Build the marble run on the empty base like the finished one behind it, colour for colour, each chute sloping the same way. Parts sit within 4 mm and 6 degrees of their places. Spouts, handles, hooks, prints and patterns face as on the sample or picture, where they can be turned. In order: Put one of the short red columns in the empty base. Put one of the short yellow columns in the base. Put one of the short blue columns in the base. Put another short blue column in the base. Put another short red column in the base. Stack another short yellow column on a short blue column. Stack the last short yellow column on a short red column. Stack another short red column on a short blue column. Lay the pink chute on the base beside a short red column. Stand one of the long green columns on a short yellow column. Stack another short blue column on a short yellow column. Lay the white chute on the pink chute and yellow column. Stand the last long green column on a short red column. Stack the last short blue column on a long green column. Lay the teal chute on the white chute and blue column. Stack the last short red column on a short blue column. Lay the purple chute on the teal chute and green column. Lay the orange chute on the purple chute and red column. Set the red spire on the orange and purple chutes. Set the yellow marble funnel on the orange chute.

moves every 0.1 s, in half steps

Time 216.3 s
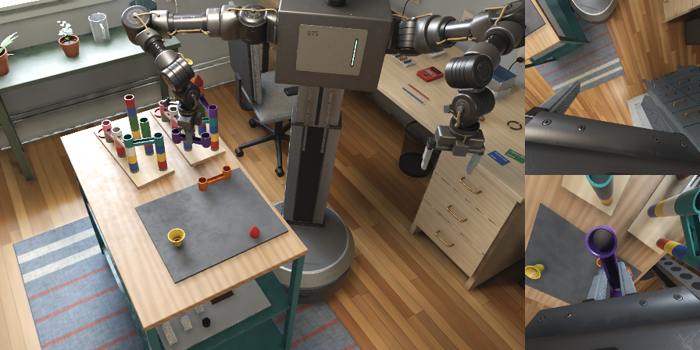C546 R439791582501600500523500597021e401703615 L628727481500600499599500488110e662649527

R398456550500552500500
R396462551502554501500
R395468552502554501500e536442633
R394476550502554501500e536430610
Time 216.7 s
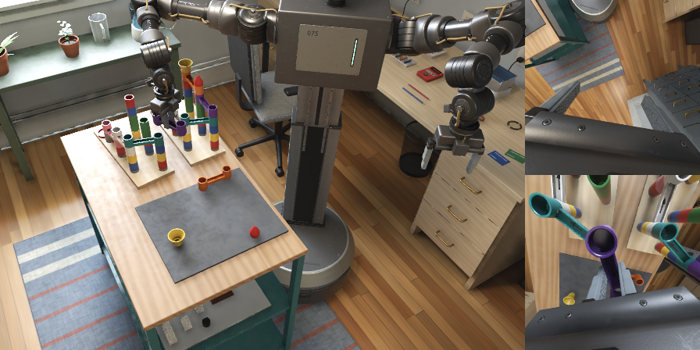C546 R419784592501600500557499582021e404694640 L628727481500600499599500488110e662649527

R395490548501552503500
R407508543499548502500
R431530531499534502500
R458542518500520500500
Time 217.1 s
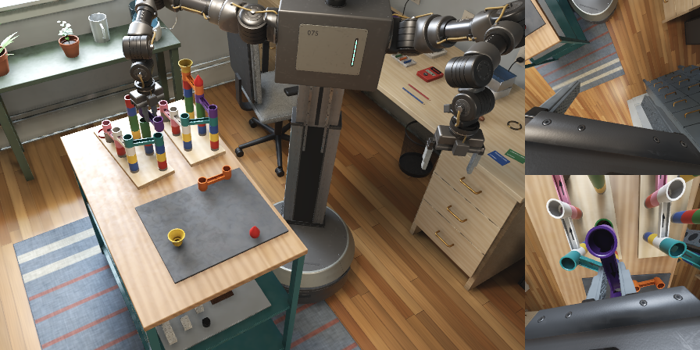C546 R402786600500600500578500563021e408687649 L628727481500600499599500488110e662649527

R481540506502508501500
R494528499
R500516496
R502506496500500500500
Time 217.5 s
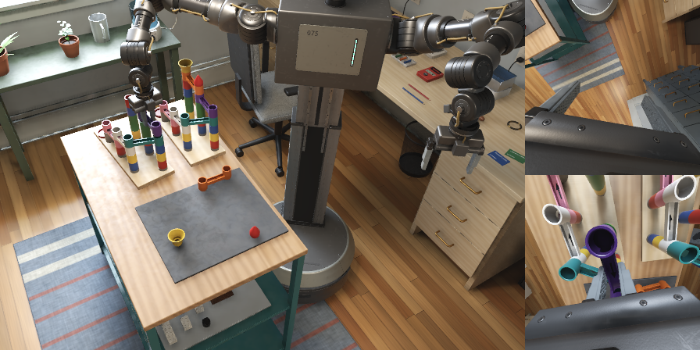C546 R401791601500600500579500561021e407689647 L628727481500600499599500488110e662649527

hold
hold
hold
hold
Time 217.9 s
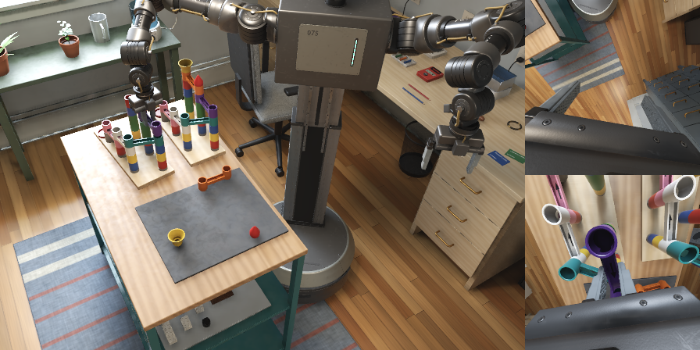C546 R401791601500600500579500561021e407689647 L628727481500600499599500488110e662649527

hold
hold
R500500496
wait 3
R500504500502500501500
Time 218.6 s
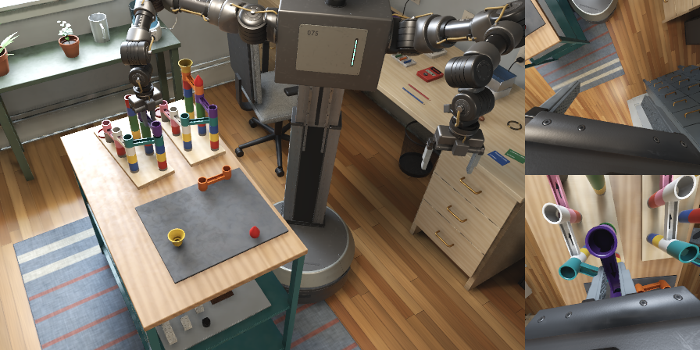C546 R401790601500600500579500561021e407689647 L628727481500600499599500488110e662649527

R499506502
R499508502
R500510500
R499514497
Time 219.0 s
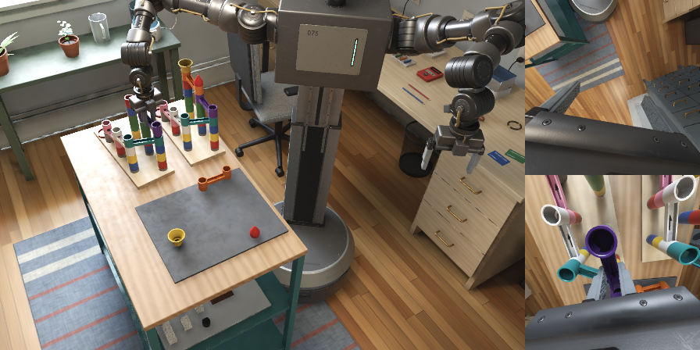C546 R401792601500600501579500561021e407689647 L628727481500600499599500488110e662649527

R499516497
R498512499
hold
hold
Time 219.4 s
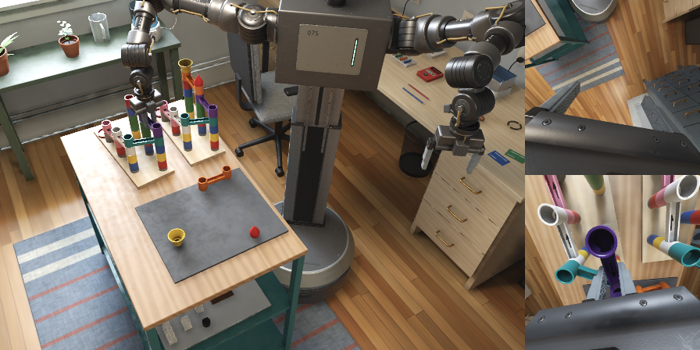C546 R401793601500600500579500561021e407689646 L629727481500600499599500488110e662649527

R499514497502502501500
R498522499
R496528498
R498530499
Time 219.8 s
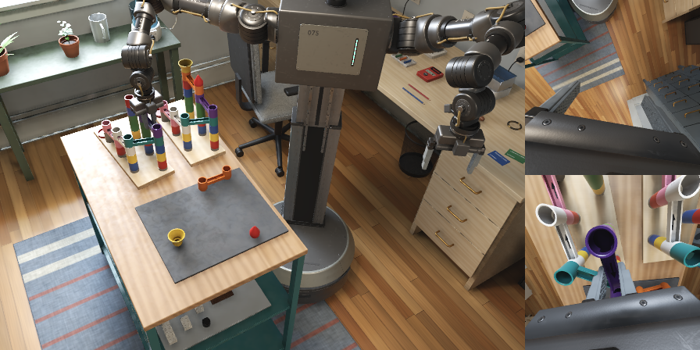C546 R401794601500600500580500560021e407690646 L629727481500600499599500488110e662649527

R498530499502500501500
hold
R496520498
R496510500
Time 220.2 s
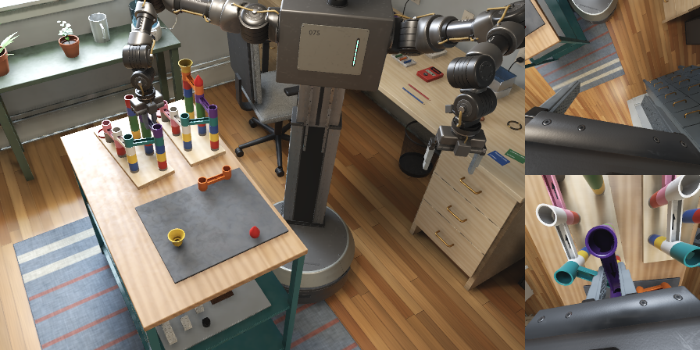C546 R402794601499600500580501560021e407690646 L629728481500600499599500488110e662649527

R496508500
hold
hold
R498508499502500501523
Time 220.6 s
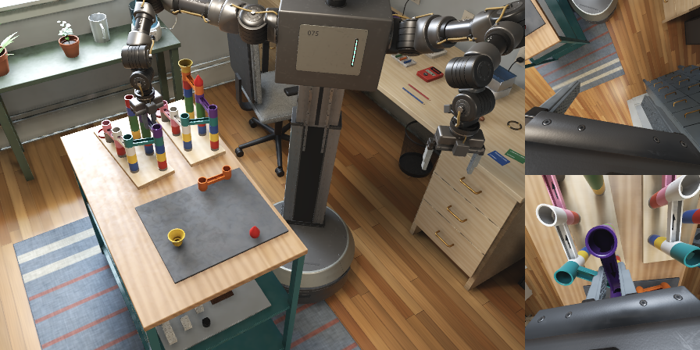C546 R401794601500600500580500560021e407690646 L629727481500600499599500488110e662649527

hold
hold
hold
hold
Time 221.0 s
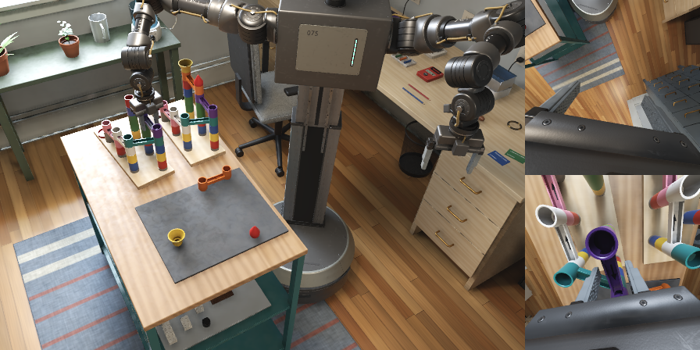C546 R401795602499600501580500560044e406690645 L628727481500600499599499488110e662649527

hold
hold
hold
hold
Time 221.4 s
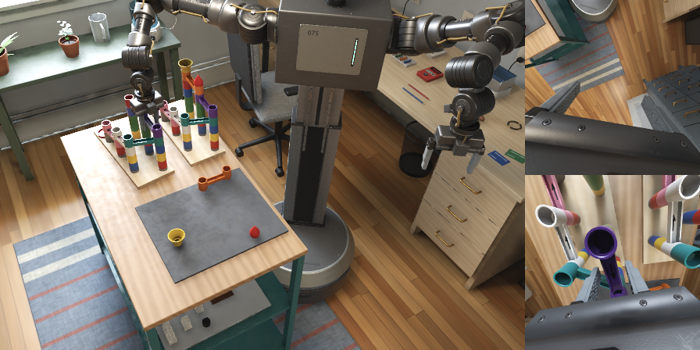C546 R401795602499600501580500560044e406690645 L629727481500600499599500488110e662649527

hold
hold
R499490497498500499500
R502474496e518484542
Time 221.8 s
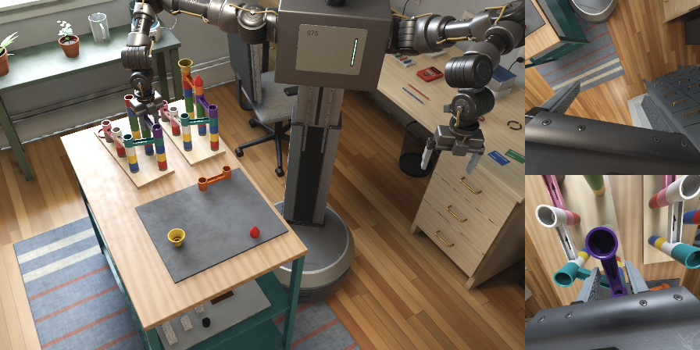C546 R401794601500600501580500560044e407690646 L628727481500600499599500488110e662649527

R505452496498496499500e523480551
R511440492500492500500
R529440484500478500500
R550454475500462500500
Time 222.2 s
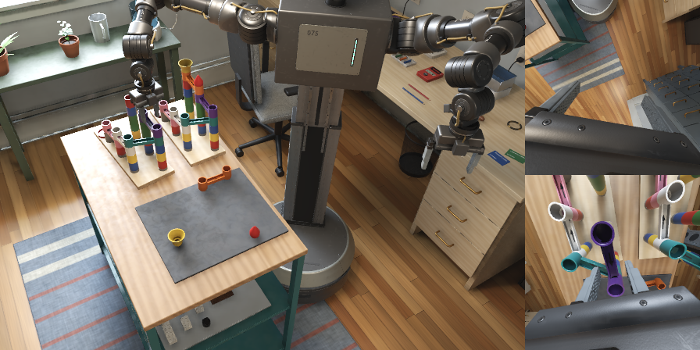C546 R404783600500600500576500565044e408687650 L628727481500600499599500488110e662649527

R573474462500446500500
R588492454503434499500
R597510450503428499500e486502458
R597524450501428498500e484514450
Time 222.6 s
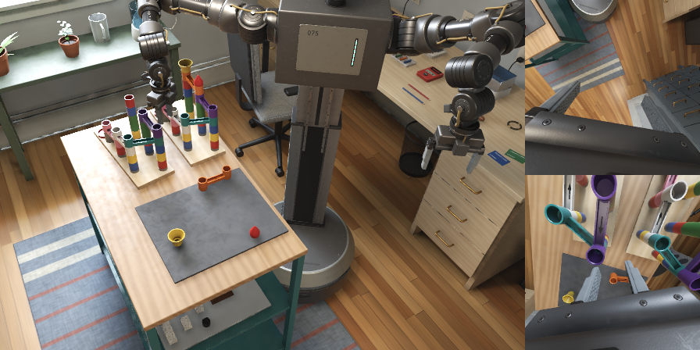C546 R420780593499600500542500591044e405688642 L629727481500600499599500488110e662649527

R597538454501428498500
R592542456500432500500
R568536466500450500500
R542528477500470500500
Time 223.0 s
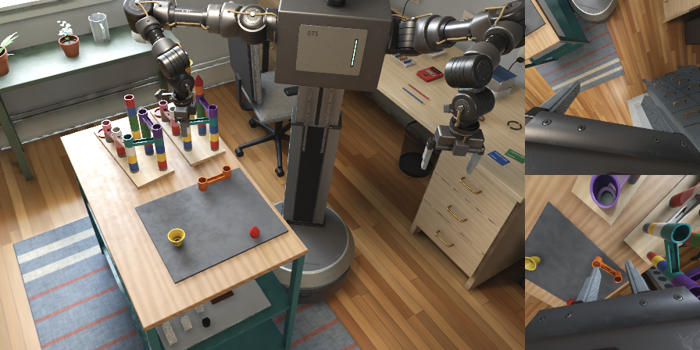C546 R438787585500600500499500600044e401698623 L628727481500600499599500488110e662649528

R526522485500480500500 L500502496
R523522487500482500500
R523522487501482498500
R524522485501484498500
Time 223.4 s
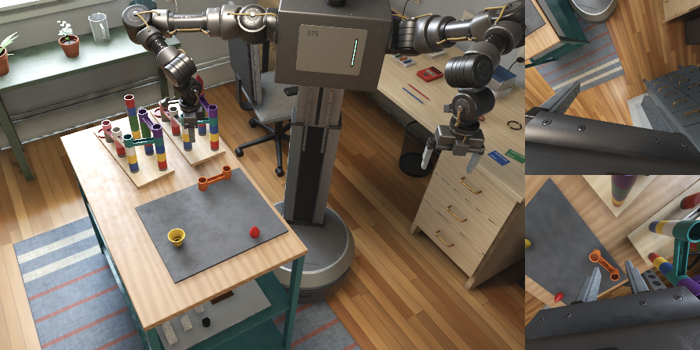C546 R443791583500600500486500599044e401703616 L628727481500600499599500488110e662649527

R530526482500480500500e499494472 Le525490520
R545546474500466500500
R562570465499452502500
R570596463501444503500e519566392
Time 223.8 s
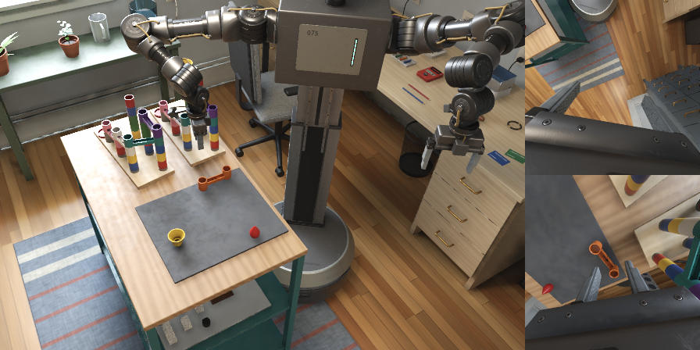C546 R451798578500600499467501594044e402706602 L628727482500600499599499488110e662649527

R559602470502452501500e526582426 L502504492
R546604482501468498500e524566451 L499504493
R532600487498476499500e521550466
R513580493498488499500e513542498
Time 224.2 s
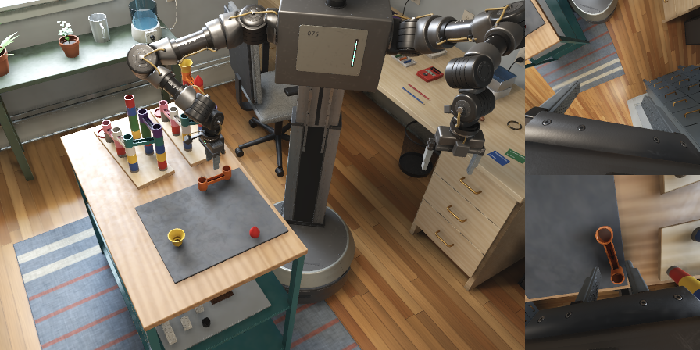C546 R461818573500600500444500583044e408720585 L629727481500600499599500488110e662649527

R504564500500494500500e506540519
R501542498e499528527
R501526498e497514523
R500514496e494504520
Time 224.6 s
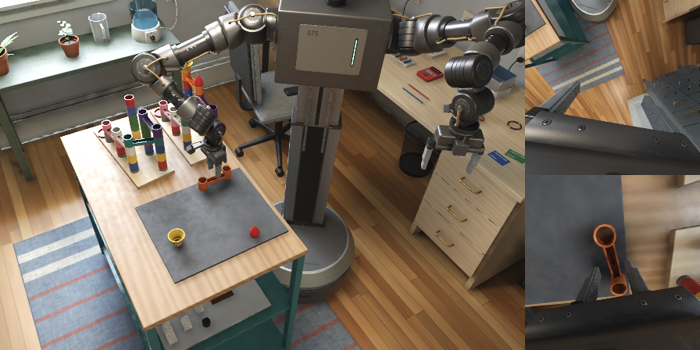C546 R462827574500600500442500581044e410727586 L628727481500600499599500488110e662649527

Re495500518
hold
L502502496
hold
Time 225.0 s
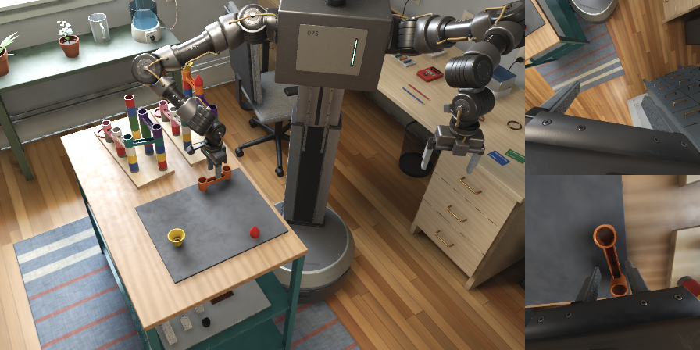C546 R462827574500600500442500581044e410727586 L628727481500600499599500488110e662649527

L500502496
hold
R500504500
hold
hold
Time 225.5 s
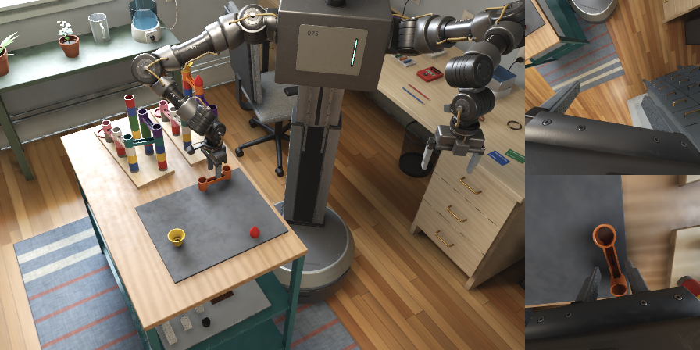C546 R462827574500600500442500581044e410727586 L629727481500600499599500488110e662649527

hold
R499518497
R499532497501498498500
R499542497
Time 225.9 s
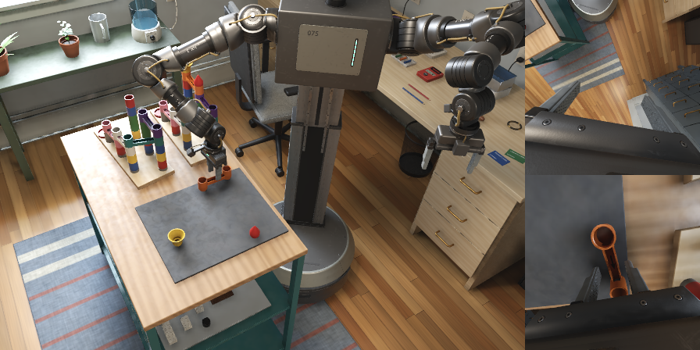C546 R462831574500600500441500581044e410728587 L629727481500600499599500488110e662649527

R499544497
R499540497
R499530497
R500518496
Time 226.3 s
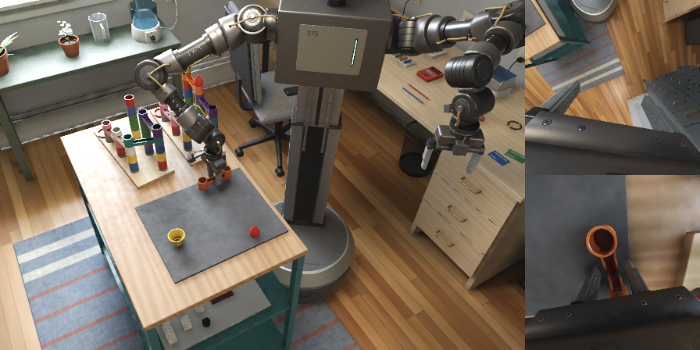C546 R462838574500600500441500581044e412732587 L629727481500600499599500488110e662649527

hold
R501504498
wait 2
R499502497500500500460
R499502497500500500460
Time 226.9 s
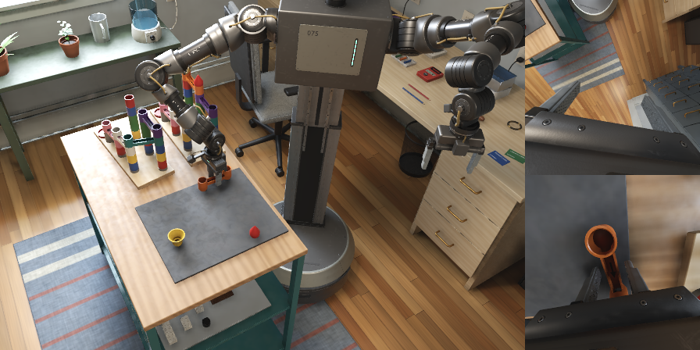C546 R462838574500600500441500581044e412733587 L629727481500600499599500488110e662649527

R499504497500500500460
R499504497500500500460
hold
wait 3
R501490498
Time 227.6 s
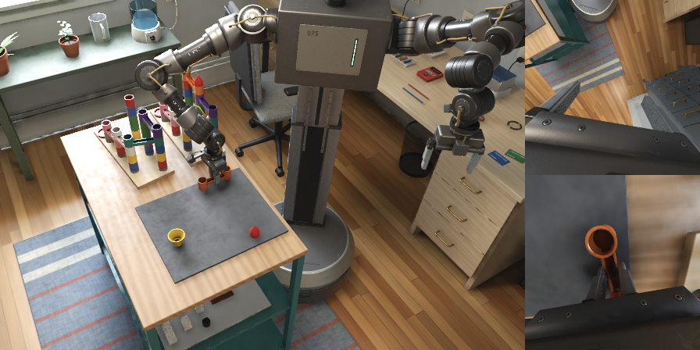C546 R462838574500600500441500581021e412733587 L629727481500600499599500488110e662649527

R501472498
R499444497
R497420496
R486402492502504501500
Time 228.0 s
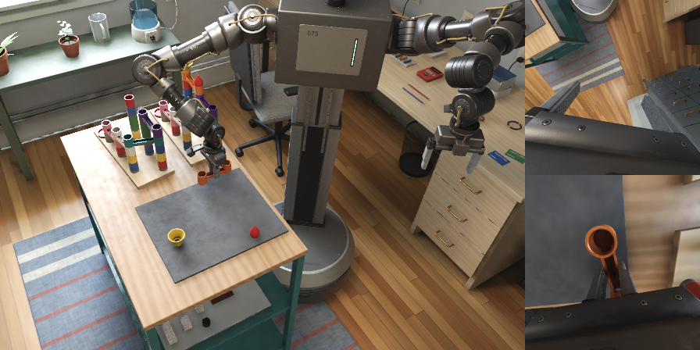C546 R461827574501600500441501581021e410727588 L629727481500600499599500488110e662649527

R472398489502510501500
R450404487502518501500
R433410485502524501500 L498502495
R421420487502528501500
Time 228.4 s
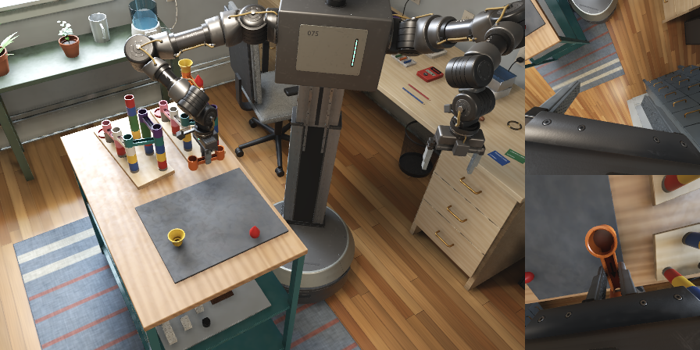C546 R453808572500600500450500587021e404714595 L629727481500600499599500488110e662649527

R411426488500532500500
R407434491500536500500
R403436495500540500500
R402440502502542501500
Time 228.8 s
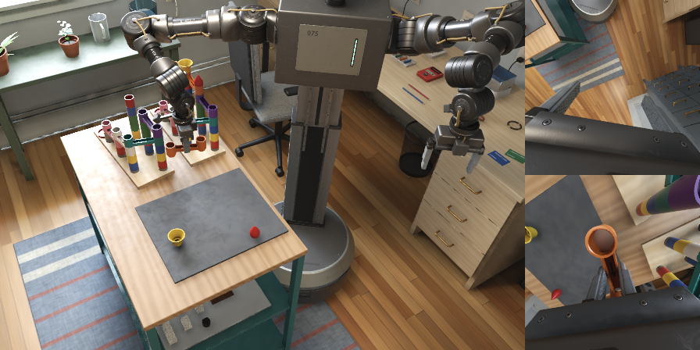C546 R435793571501600500472500596021e401703611 L628727481500600499599500488110e662649527

R400442510502544501500
R401448520500546500500
R402450531499548502500
R406456545499550502500
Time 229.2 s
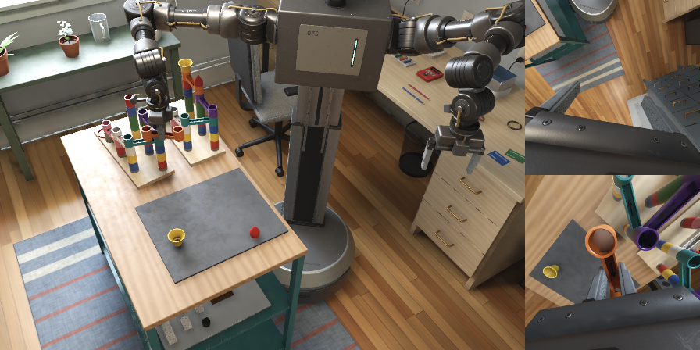C546 R416782575501600500504500600021e402698627 L628727481500600499599500488110e662649527

R411460557502552501500e521454604
R416464568500552500500e529434602
R423468577502552501500e534418598
R431474586502550501500e541410592
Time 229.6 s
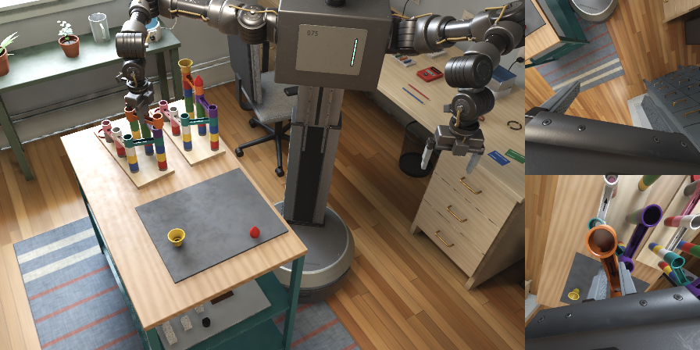C546 R399774588501600500539500592021e405689641 L628727481500600499599500488110e662649527

R441480593502550501500e549402587
R448488601499548502500
R456498603499544502500
R466512602500540500500
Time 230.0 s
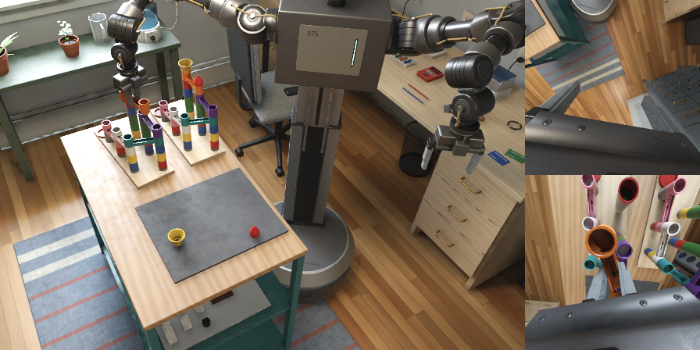C546 R389771608500600500567500575021e412675653 L629727481500600499599500488110e662649527

R476526591500536500500
R483538566500526500500
R491544538502514501500
R495538513502506501500
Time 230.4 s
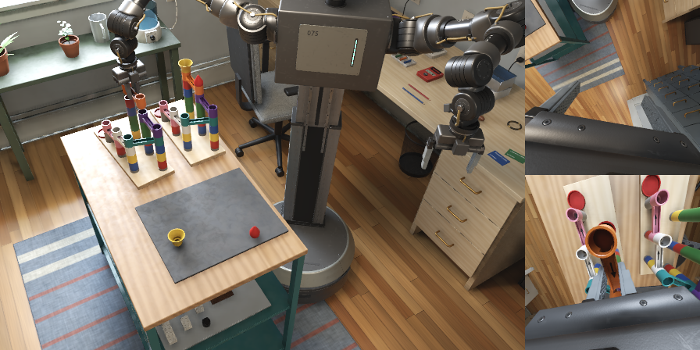C546 R385777623500600500579500561021e416675660 L628727481500600499599500488110e662649527

R497526501
R499514497
hold
hold
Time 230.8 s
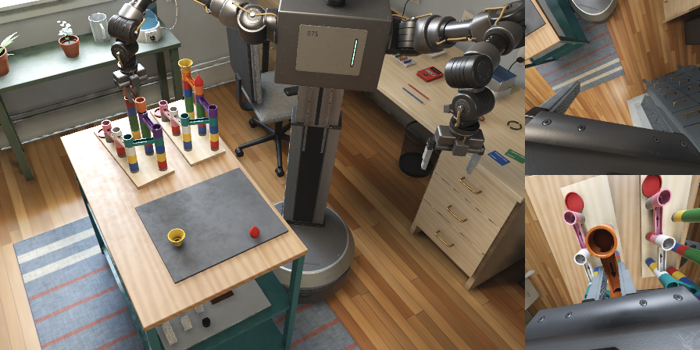C546 R385781623500600500580500560021e415677660 L628727481500600499599500488110e662649527

hold
hold
hold
hold
R499500497
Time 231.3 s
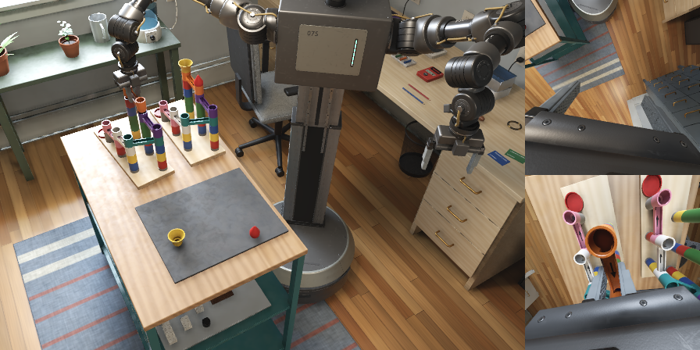C546 R385781623500600500580500560021e415677660 L628727481500600499599500488110e662649527

hold
R499500497
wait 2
R497506496
R498510495
R498516495
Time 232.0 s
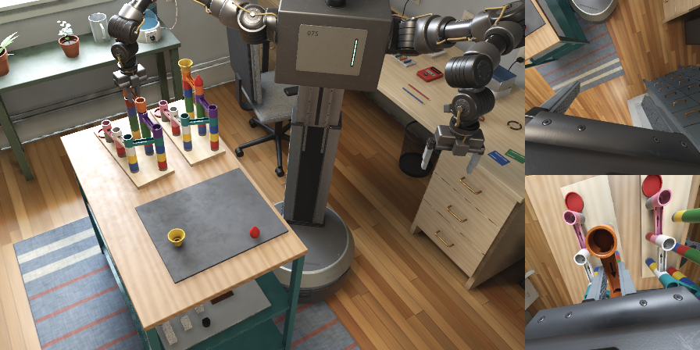C546 R385781623500600500580500560021e415677659 L628727481500600499599500488110e662649527

R499516497
hold
R499506497
R499504497502500501500
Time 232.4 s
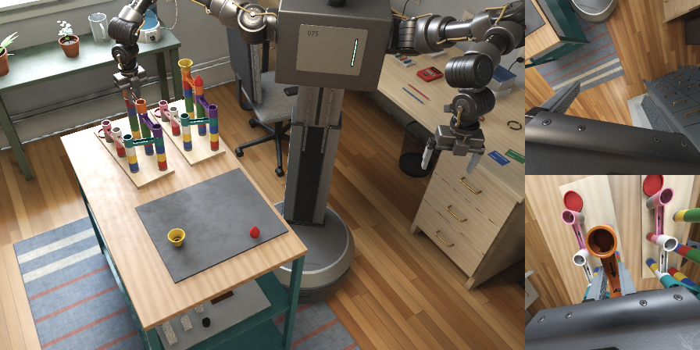C546 R385783623500600500580500560021e414678659 L629727481500600499599500488110e662649527

hold
hold
R496514498
R496520498
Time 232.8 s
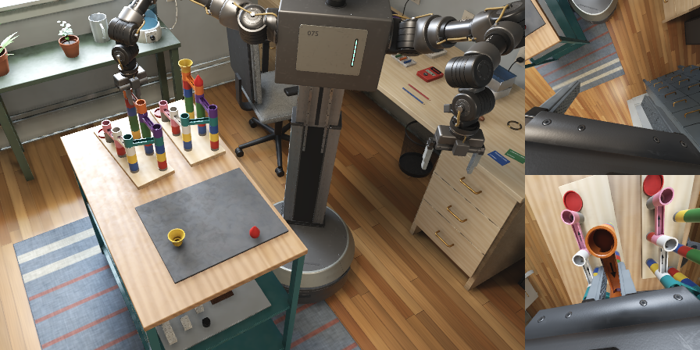C546 R385784623500600500580500560021e414678659 L629727481500600499599500488110e662649527

R498526499
R497528496
R499530497
R497528496
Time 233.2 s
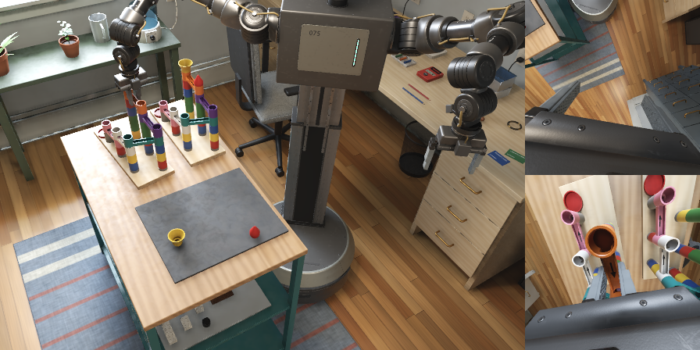C546 R385784623499600500580501560021e414679658 L630728481500600499599500488110e662649527

R496518498 L489500494
R496508498
R496506498
hold
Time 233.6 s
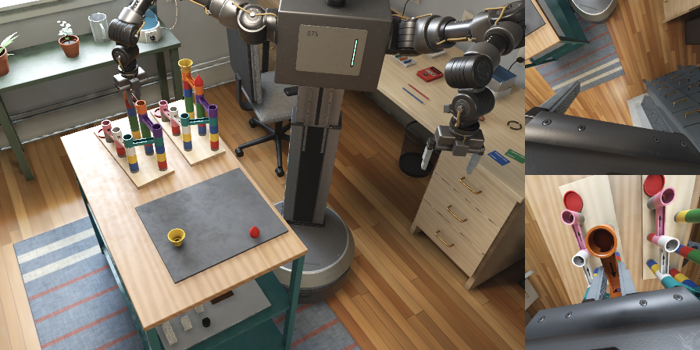C546 R385784623500600500580500560021e414678658 L628727481500600499599500488110e662649527

hold
hold
hold
R499506497501498498523
hold
